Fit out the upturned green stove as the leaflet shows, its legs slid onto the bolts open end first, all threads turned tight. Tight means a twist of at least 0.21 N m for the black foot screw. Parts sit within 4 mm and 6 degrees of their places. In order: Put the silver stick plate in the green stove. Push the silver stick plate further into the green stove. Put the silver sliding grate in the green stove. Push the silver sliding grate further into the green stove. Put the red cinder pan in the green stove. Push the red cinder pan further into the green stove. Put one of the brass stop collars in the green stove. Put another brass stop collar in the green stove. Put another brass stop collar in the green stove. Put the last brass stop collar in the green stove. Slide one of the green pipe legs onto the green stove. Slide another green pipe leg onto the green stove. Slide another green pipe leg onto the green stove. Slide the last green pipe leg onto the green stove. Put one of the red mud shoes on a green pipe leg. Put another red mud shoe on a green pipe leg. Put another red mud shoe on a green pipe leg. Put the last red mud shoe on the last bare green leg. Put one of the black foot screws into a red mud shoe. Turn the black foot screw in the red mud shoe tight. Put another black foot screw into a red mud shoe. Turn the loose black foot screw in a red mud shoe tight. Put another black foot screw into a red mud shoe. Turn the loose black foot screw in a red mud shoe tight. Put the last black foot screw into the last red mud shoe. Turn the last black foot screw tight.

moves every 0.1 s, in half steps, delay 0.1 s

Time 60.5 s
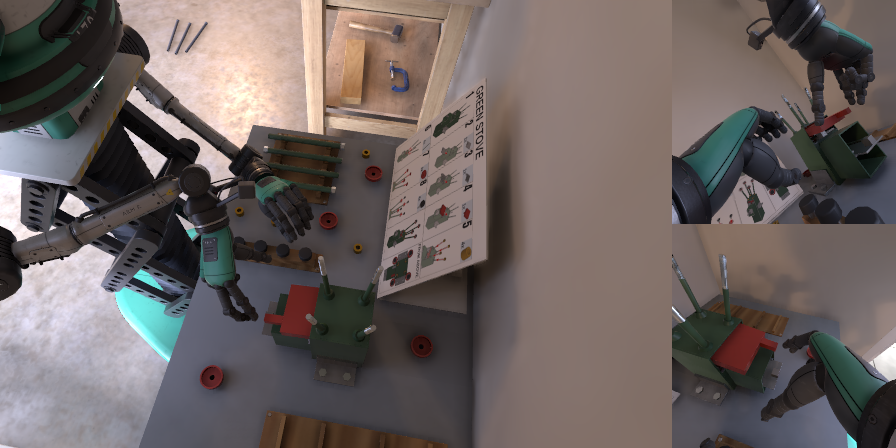C561 R471690321551586491481501402096t516490624i524604625m506604625r490540566l478539559e375650315 L483691349552541425477591534060t515491624i521415626m504415625r488415622l473413610e394651431

R534492495
R534490495
R534490495
R534492493e530504497
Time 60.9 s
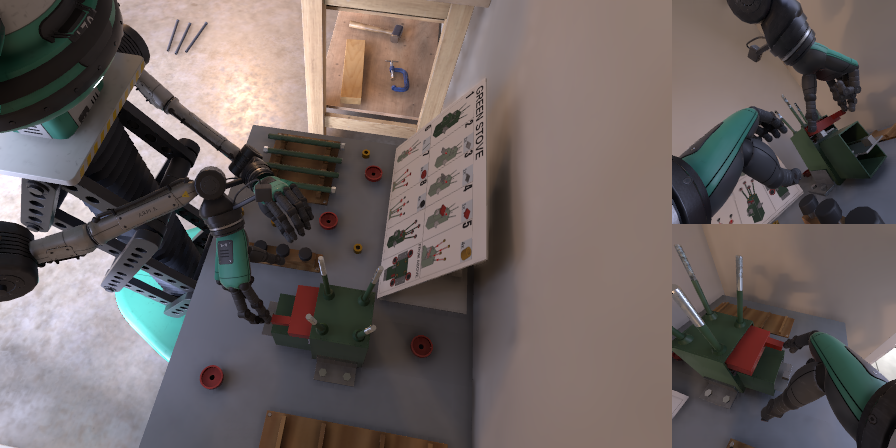C561 R478689320551586491481501402096t516490624i524604625m506604625r490540566l478539559e381651316 L483691349552541425477591534060t515491624i521415626m504415625r488415622l473413610e394651431

R530494495
R524498495
hold
R504498500
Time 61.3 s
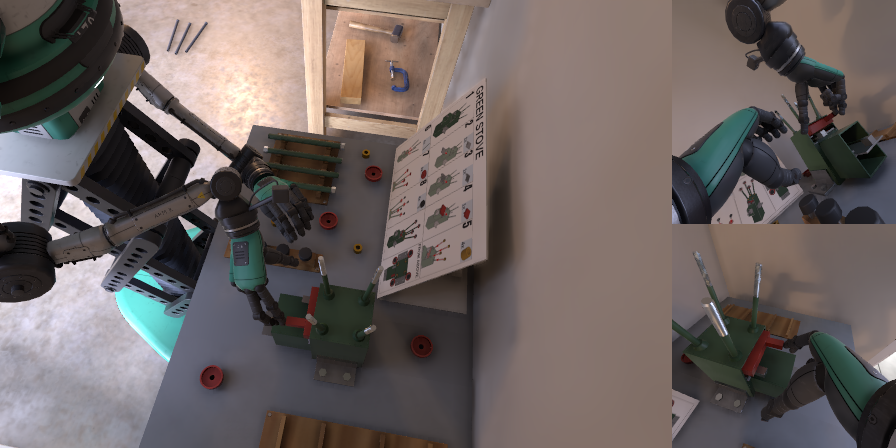C561 R484688319551586491481501402096t516490624i523604625m506604625r490540566l478539559e386652316 L483691349552541425477591534060t515491624i521415626m504415625r488415622l473413610e394651431

hold
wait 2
R504500500
R506500500
R510500500
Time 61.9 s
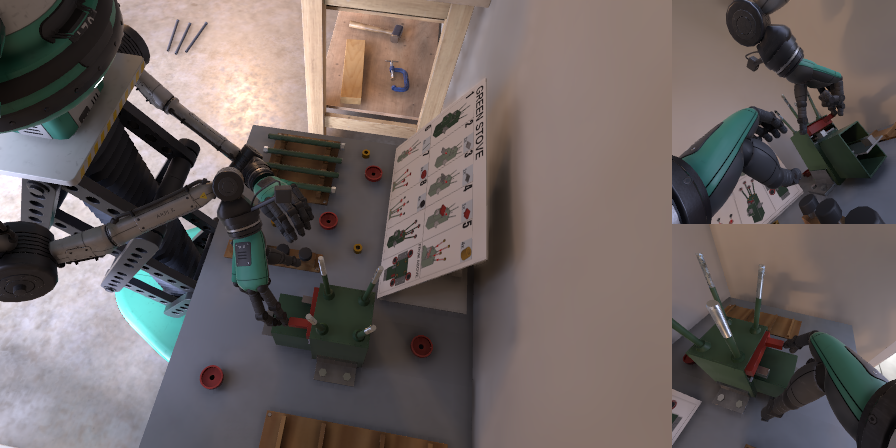C561 R485688319551586491481501402096t516490624i523604625m506604625r490540566l478539559e386652316 L483691349552541425477591534060t515491624i521415626m504415625r488415622l473413610e394651431

R512500500i501499500
R512500500
R512500498
R510500498
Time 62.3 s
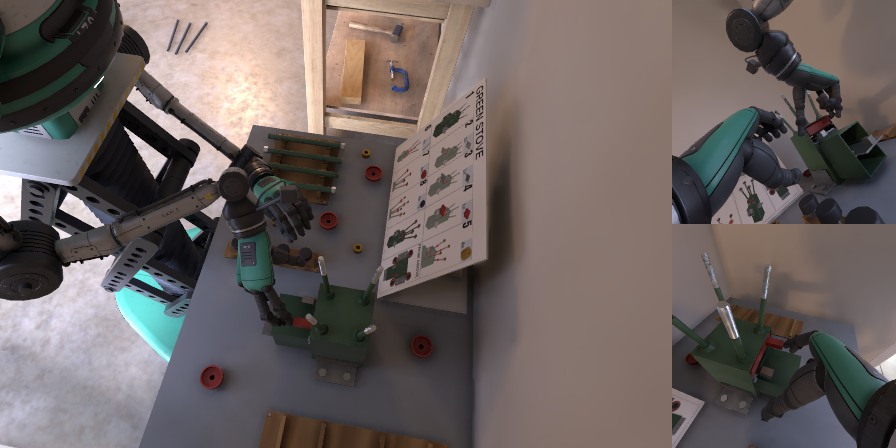C561 R487688319551586491481501402096t516490624i524604625m506604625r490540566l478539559e388652317 L483691349552541425477591534060t515491624i521415625m504415625r488415622l473413610e394651431

R508500500
Ri502499500
Ri503498501
Ri503496501
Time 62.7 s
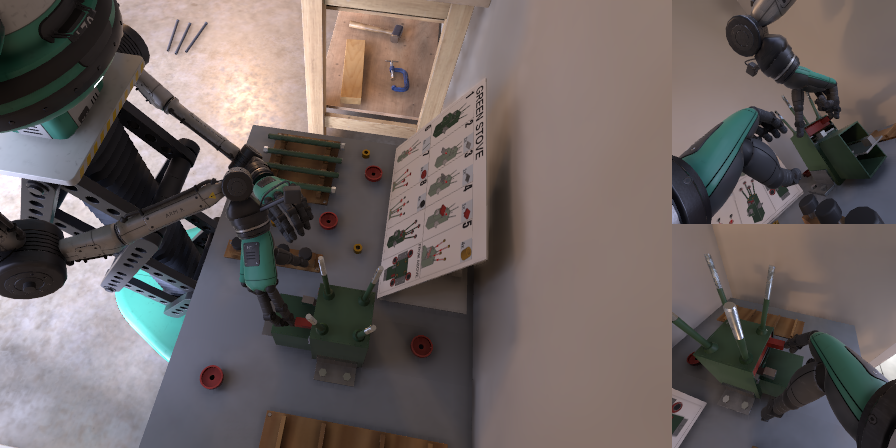C561 R487688319551586490480501402096t516490624i522605624m506604625r490540566l478539559e389652317 L483691350552541425477591534060t515491624i521415626m504415625r488415622l473413610e394651431

Ri503494502
R502500500i503494502
R484494502i503494502
R468486505i503494501
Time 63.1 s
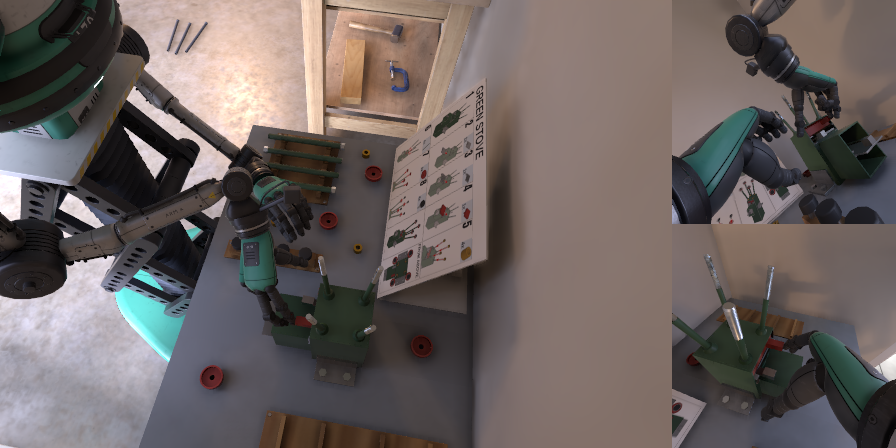C561 R486687319551585490480501402096t516490624i524600626m506604625r490540566l478539559e388652317 L483691349552541425477591534060t515491624i521415626m504415625r488415622l473413610e394651431

R472490503i501498500
Ri499505499
Ri498507499
Ri498505499
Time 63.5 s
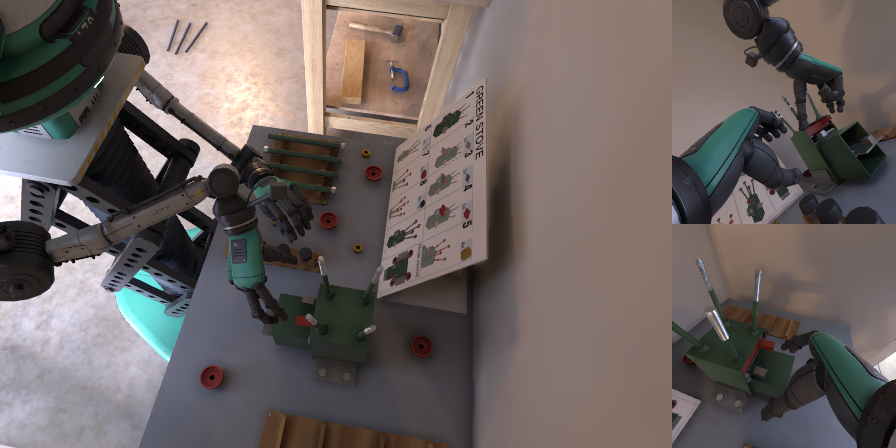C561 R483686319551586491481501402096t516490624i525602626m506604625r490540566l478539559e384652316 L483691349552541425477591534060t515491624i521415626m504415625r488415622l473413610e394651431

Ri499502499
Rt500499500i499502500m499494500
Ri496502499m498468494
Rt500498499i494503498m499446472
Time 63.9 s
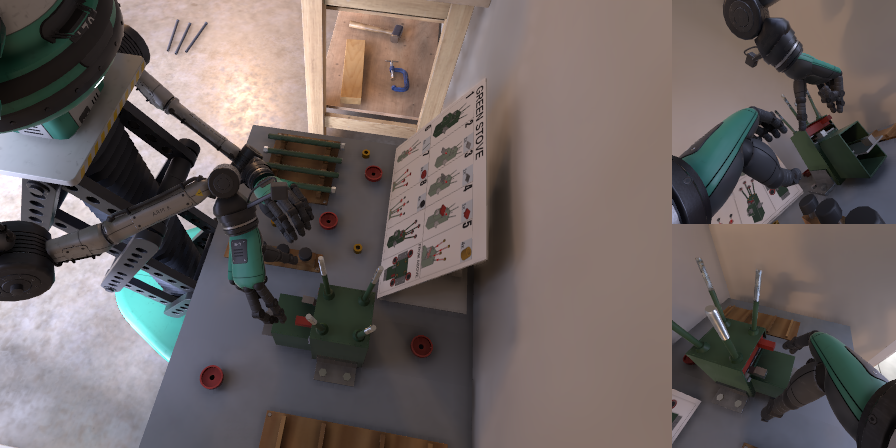C561 R483686319551586491481501402094t516489624i522604625m505593625r490540566l478539559e384652316 L483691349552541425477591534060t515491624i521415626m504415625r488415622l473413610e394651431

Ri493502499m501451455
Rm502474461
Rm501492480
Rm500498493
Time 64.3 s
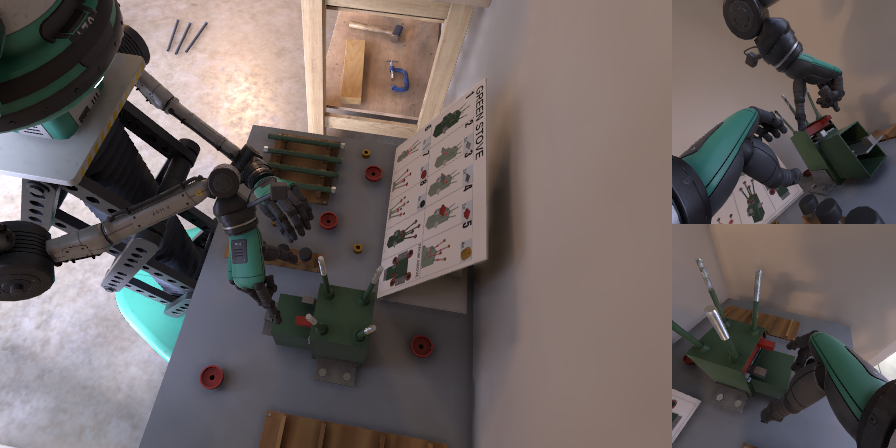C561 R483686319551586491481501402072t515488623i515606624m506544579r490540566l478539559e384652317 L483691349552541425477591534060t515491624i521415626m504415625r488415622l473413610e394651431

Rm500499495
hold
hold
hold
hold
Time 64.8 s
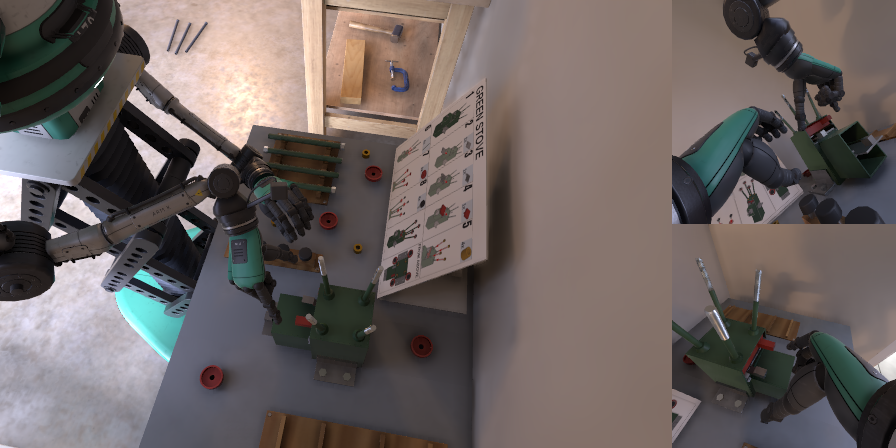C561 R483686319551586491481501402072t515488623i515606624m506543575r490540566l478539559e384652317 L483691349552541425477591534060t515491624i521415626m504415625r488415622l473413610e394651431

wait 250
Re504498490
Re515496466
Re526490445
R500500500e532488439
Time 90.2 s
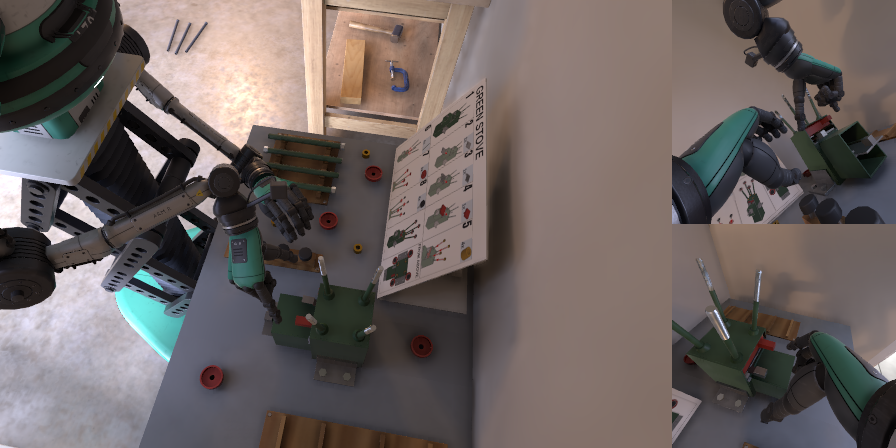C561 R483686319551585491481501402072t515488623i515606624m506543575r490540566l478539559e388651310 L483691350552541425477591534060t515491624i521415625m504415625r488415622l473413610e394651431

Re536484441
Re527486457
hold
hold
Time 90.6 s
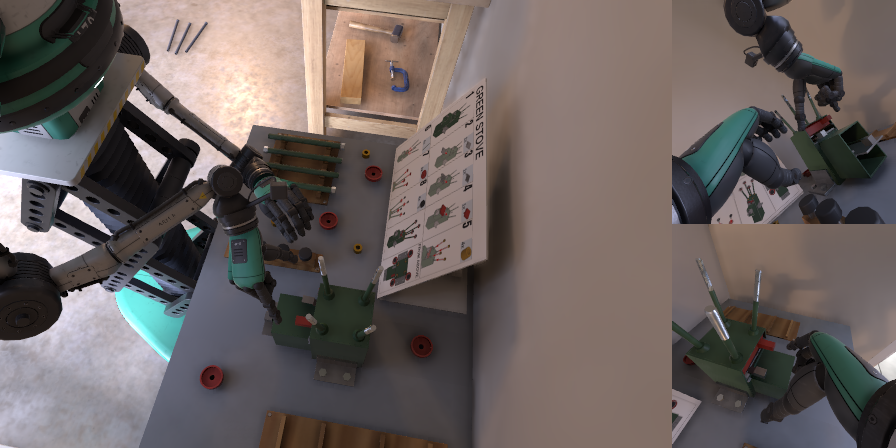C561 R483686319551585491481501402072t515488623i515606624m506543575r490540566l478539559e393648301 L483691349552541425477591534060t515491624i521415625m504415625r488415622l473413610e394651431

hold
hold
R500500500t500509502i500498501 L514468502500496504500e495500524
Rt500514502i500492502 L528434505500492510500e495500550
Rt500517501i500489501 L536408507502490516500e500498560
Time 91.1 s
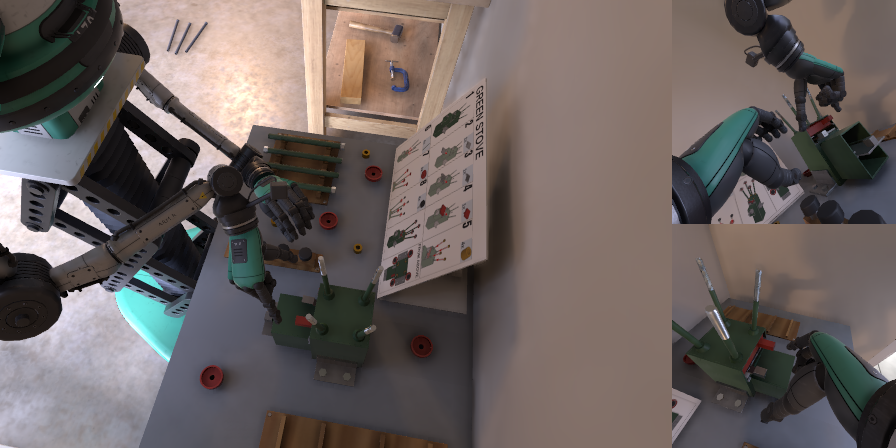C561 R483686319551586491481501402067t516492624i515604624m506543575r490540566l478539559e393648302 L486686350552542426474591533060t515491624i521415626m504415625r488415622l473413610e393651436

Rt500512500i500488501 L544394507503488518500e510498556
Rt500511500i500489500 L548386507503486518500e528498557
Rt500512500i500488500 L548386507501484518500e556498564
Rt500515500i500489500 L550384507501484518500e588490572
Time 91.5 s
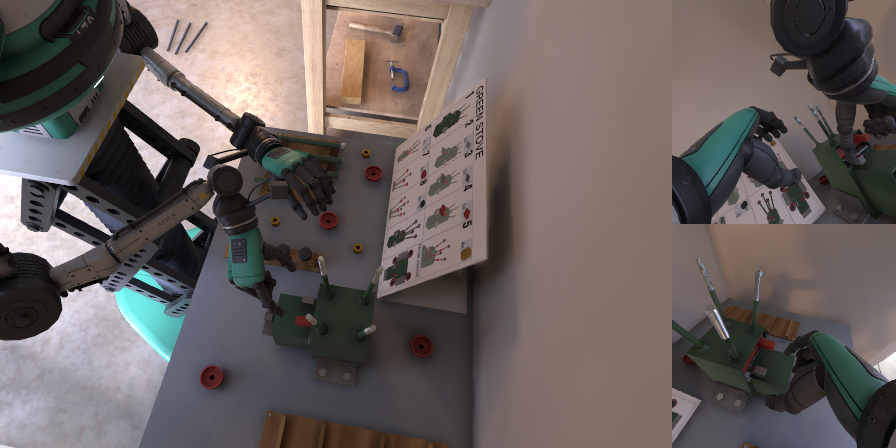C561 R483686319551586491481501402042t516509625i515589626m506543575r490540566l478539559e393648302 L495663351552551431459585532060t515491624i521415626m504415625r488415622l473413610e401651450

R498502504502498500500t500512500i500489500 L550386507503486518500e612482567
R491508526512496498500i500488500 L552382509503484518500e619472551
R479518553522492493500t500501500i500495500 L548390507503486518500e615468531
R466524575528490491500t500501500i500494500 L540404507500488516500e594470513
